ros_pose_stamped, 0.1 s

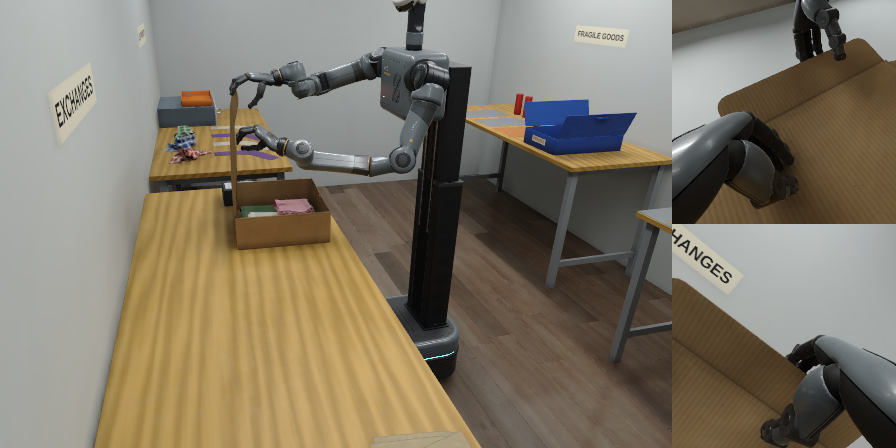R 695 -50 505, 62 0 -78, 78 -2 62, 62, tips 17 8 124, 27 88 124, 6 85 125, -16 85 121. L 720 108 380, 81 -40 -42, -38 19 -91, 14, tips 17 -32 123, 25 -62 125, 6 -62 125, -14 -60 120. Base. Camera 899 1868 860, -26 -87 -41, -96 28 1
right_pose: {position: {x: 0.6947, y: -0.0501, z: 0.5051}, orientation: {x: 0.675, y: 0.660, z: 0.235, w: 0.232}}
right_gripper: {position: 0.0617}
right_thumb: {thumb_x: 0.0168, thumb_y: 0.0083, thumb_z: 0.1235}
right_index: {index_x: 0.0273, index_y: 0.0882, index_z: 0.1243}
right_middle: {middle_x: 0.0056, middle_y: 0.0849, middle_z: 0.1248}
right_ring: {ring_x: -0.0160, ring_y: 0.0854, ring_z: 0.1209}
left_pose: {position: {x: 0.7198, y: 0.1075, z: 0.3799}, orientation: {x: -0.445, y: 0.716, z: -0.457, w: 0.283}}
left_gripper: {position: 0.0136}
left_thumb: {thumb_x: 0.0171, thumb_y: -0.0321, thumb_z: 0.1234}
left_index: {index_x: 0.0249, index_y: -0.0621, index_z: 0.1248}
left_middle: {middle_x: 0.0056, middle_y: -0.0622, middle_z: 0.1246}
left_ring: {ring_x: -0.0137, ring_y: -0.0597, ring_z: 0.1198}
base: {forward: 0.0000, left: 0.0000, turn_left: 0.000}

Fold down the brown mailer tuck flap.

right_pose: {position: {x: 0.6888, y: -0.0494, z: 0.4943}, orientation: {x: 0.662, y: 0.648, z: 0.268, w: 0.266}}
right_gripper: {position: 0.0595}
right_thumb: {thumb_x: 0.0170, thumb_y: 0.0088, thumb_z: 0.1235}
right_index: {index_x: 0.0264, index_y: 0.0822, index_z: 0.1253}
right_middle: {middle_x: 0.0056, middle_y: 0.0850, middle_z: 0.1249}
right_ring: {ring_x: -0.0159, ring_y: 0.0853, ring_z: 0.1209}
left_pose: {position: {x: 0.7223, y: 0.1087, z: 0.3789}, orientation: {x: -0.446, y: 0.717, z: -0.457, w: 0.281}}
left_gripper: {position: 0.0134}
left_thumb: {thumb_x: 0.0172, thumb_y: -0.0319, thumb_z: 0.1234}
left_index: {index_x: 0.0247, index_y: -0.0621, index_z: 0.1242}
left_middle: {middle_x: 0.0056, middle_y: -0.0619, middle_z: 0.1248}
left_ring: {ring_x: -0.0138, ring_y: -0.0645, ring_z: 0.1219}
